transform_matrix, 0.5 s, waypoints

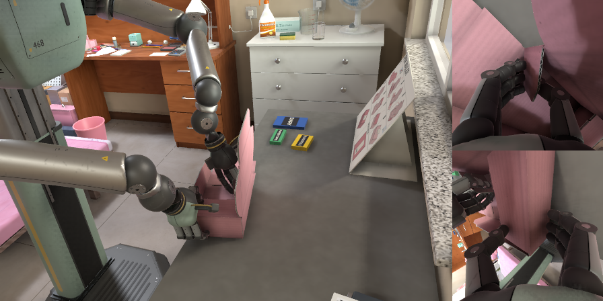R 546 -116 817, 1 63 -78, 17 -77 -62, 65, tips 0 -43 145, 23 41 147, 0 40 147, -23 41 147. L 589 77 782, 35 2 -94, 72 -64 25, 0, tips 0 5 144, 23 -10 146, 0 -11 145, -23 -10 141. Base. Camera 935 -778 1439, -35 80 -49, 93 35 -10
right matrix: 0.985 0.174 0.006 0.546 0.132 -0.769 0.625 -0.116 0.113 -0.615 -0.780 0.817; gripper: 0.065; thumb: 0.000 -0.043 0.145; index: 0.023 0.041 0.147; middle: 0.000 0.040 0.147; ring: -0.023 0.041 0.147
left matrix: 0.600 0.722 0.346 0.589 0.764 -0.645 0.021 0.077 0.238 0.252 -0.938 0.782; gripper: 0.000; thumb: 0.000 0.005 0.144; index: 0.023 -0.010 0.146; middle: 0.000 -0.011 0.145; ring: -0.023 -0.010 0.141
base: 0.000 0.000 0.000

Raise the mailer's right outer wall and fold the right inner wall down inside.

right matrix: 0.990 0.139 -0.004 0.546 0.104 -0.721 0.685 -0.114 0.092 -0.679 -0.728 0.813; gripper: 0.064; thumb: 0.000 -0.041 0.145; ring: -0.023 0.041 0.146
left matrix: 0.613 0.715 0.337 0.585 0.756 -0.654 0.013 0.074 0.230 0.246 -0.942 0.772; thumb: 0.000 -0.017 0.129; index: 0.023 0.005 0.140; middle: 0.000 0.000 0.141; ring: -0.023 -0.013 0.144
